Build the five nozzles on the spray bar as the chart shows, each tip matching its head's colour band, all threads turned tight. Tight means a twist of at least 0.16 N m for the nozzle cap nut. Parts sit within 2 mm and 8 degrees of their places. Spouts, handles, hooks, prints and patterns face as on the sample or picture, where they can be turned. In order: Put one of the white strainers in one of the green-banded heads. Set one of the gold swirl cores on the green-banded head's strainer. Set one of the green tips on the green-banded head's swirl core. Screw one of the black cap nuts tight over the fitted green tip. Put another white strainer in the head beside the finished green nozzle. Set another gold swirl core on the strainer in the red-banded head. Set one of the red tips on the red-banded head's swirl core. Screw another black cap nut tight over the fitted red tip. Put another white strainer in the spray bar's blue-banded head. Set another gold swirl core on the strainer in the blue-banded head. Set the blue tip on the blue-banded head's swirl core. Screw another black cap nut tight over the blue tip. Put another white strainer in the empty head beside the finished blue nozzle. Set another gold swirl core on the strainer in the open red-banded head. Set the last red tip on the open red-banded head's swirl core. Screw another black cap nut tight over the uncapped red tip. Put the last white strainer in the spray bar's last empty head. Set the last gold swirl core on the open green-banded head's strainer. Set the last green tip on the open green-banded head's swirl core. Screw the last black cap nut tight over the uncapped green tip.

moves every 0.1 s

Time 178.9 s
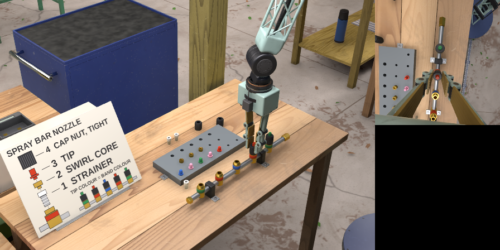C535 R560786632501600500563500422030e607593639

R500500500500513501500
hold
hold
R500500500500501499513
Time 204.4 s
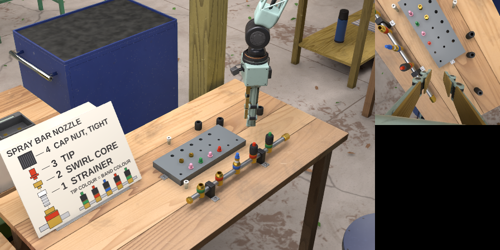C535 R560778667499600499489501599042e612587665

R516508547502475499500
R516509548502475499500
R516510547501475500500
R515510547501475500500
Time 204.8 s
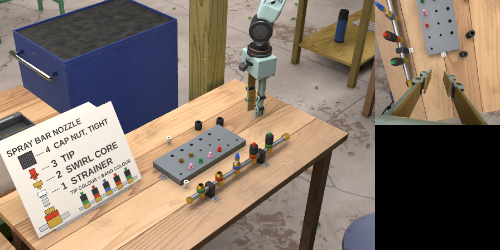C535 R566782688500600499453501588042e612589680

R516511548502475500500
R516512547502476500500
R516514547502476500500
R515515546502476499500
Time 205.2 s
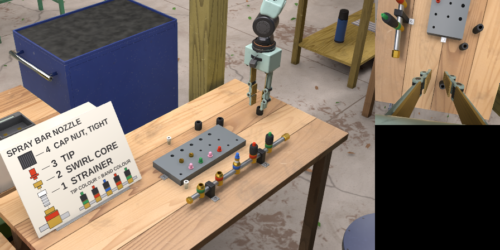C535 R573787708499600499424500565042e613592696

R512514538502477500500
R509514529501480500500
R506513518501485500500
R503510509502490500500
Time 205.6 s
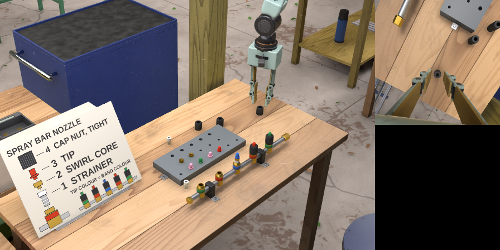C535 R577793721500600498408500540042e613597707

R502506504502495500500
hold
hold
hold
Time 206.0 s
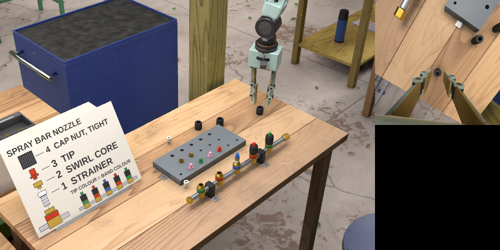C535 R577795722499600500407500536042e612598708

R499506499
R500512500
R500514500
R500512500
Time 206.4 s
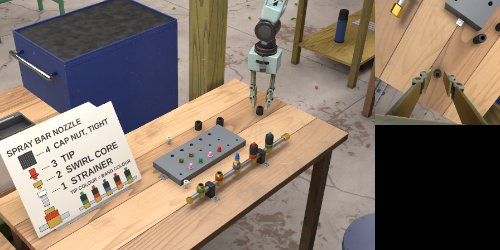C535 R577799722500600500407500536042e610601709

R500510500
R500509500
R500505500
R500503500
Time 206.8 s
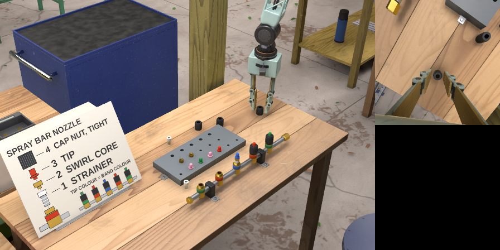C535 R577802722500600500407500536042e608604709

hold
hold
R500500500500499500478
hold
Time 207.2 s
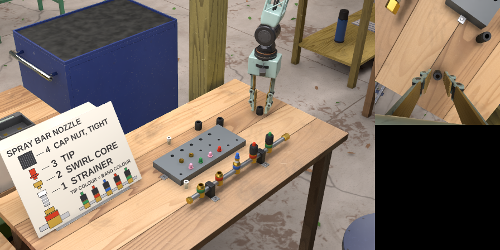C535 R577803722500600500407500536042e608605710

hold
hold
hold
hold
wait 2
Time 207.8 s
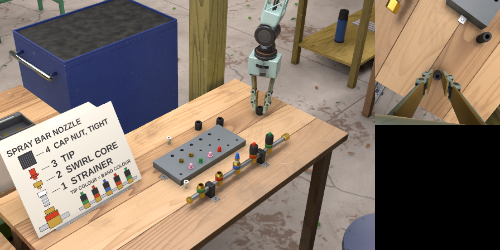C535 R577803722500600500406500535029e608605710

R500493500
R499485499
R498476493500494500500
R495470486500488499500
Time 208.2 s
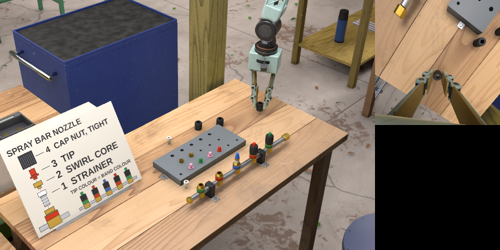C535 R577795720499600500405499530029e611600707

R492467475500482499500
R489467465500478499500
R486471458500476499500
R485475455499476499500
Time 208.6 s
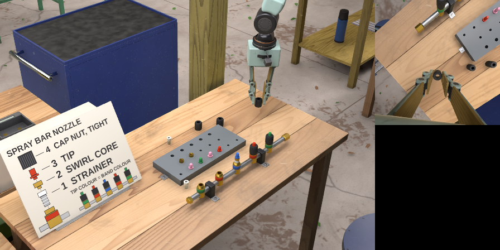C535 R572782705500600501400500497029e615589693

R484480453498476500500
R483483451498476500500
R484485450498476500500
R483487450499476500500
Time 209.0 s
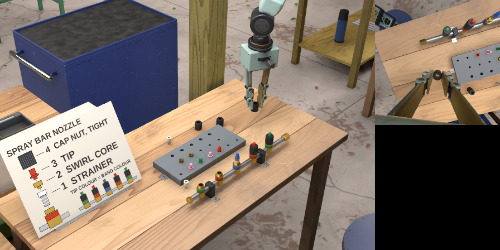C535 R565774684500600501407501462029e616584677

R483489450499476500500
R483490449498476500500
R483491449498476500500
R483492449498476500500
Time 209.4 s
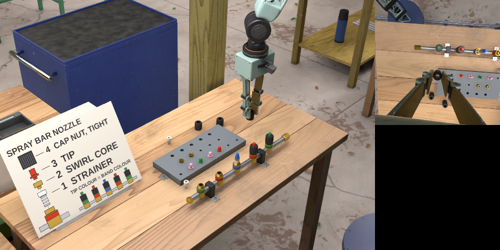C535 R558770662500600501427501432029e616582662

R483494448498476500500
R483496448498476500500
R482497448498476501500
R482499449498476501500
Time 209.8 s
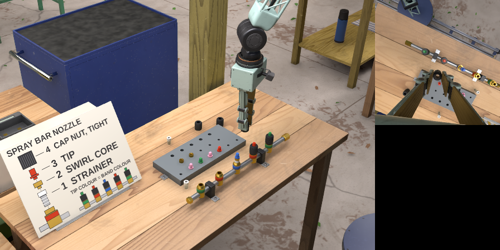C535 R552768640501600501456501410029e615584647

R483501450498476501500
R484502452498477500500
R487505459498479500500
R489507469498481501500
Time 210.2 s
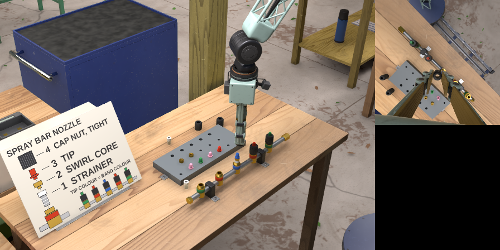C535 R546769621501600501488501401029e613588635

R493509480498485501500
R496508489498490501500
R498506496499495501500
hold
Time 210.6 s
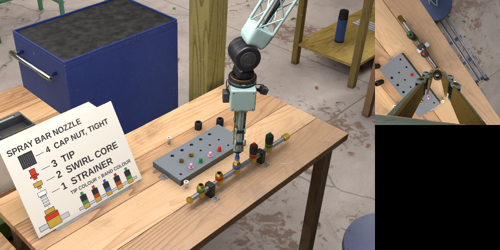C535 R544772616500600500501500400029e611591631

hold
hold
R500505500
R500509500
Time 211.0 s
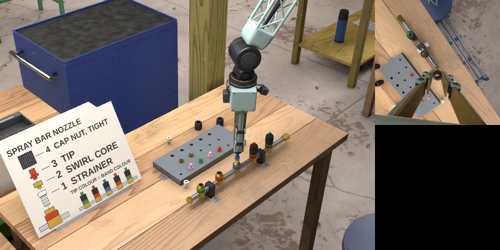C535 R544773617500600500501500400029e611591631

R499514500
R500515500
R500515500
R500514500
